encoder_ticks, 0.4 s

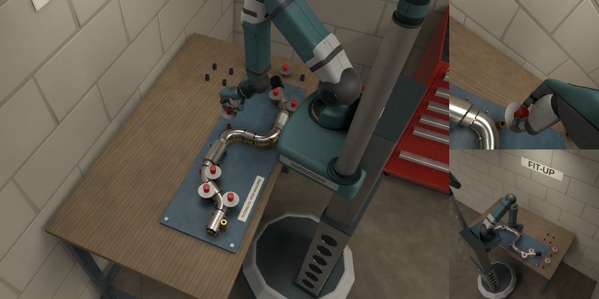R joints 6 47 140 -44 0, 443 -27 1002, 0 0 -100, 99 -11 0, 7, tips 15 31 124, 15 62 125, 7 45 63. Torso joints 880. Base. Camera -145 854 2162, 34 -49 -80, -82 -57 0
2119,2586,3636,1547,2051,7,15,31,124,15,62,125,7,45,63,880,0,0,2048

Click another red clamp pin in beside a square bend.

2120,2637,3611,1521,2050,0,16,46,119,18,47,121,7,45,63,880,0,0,2048
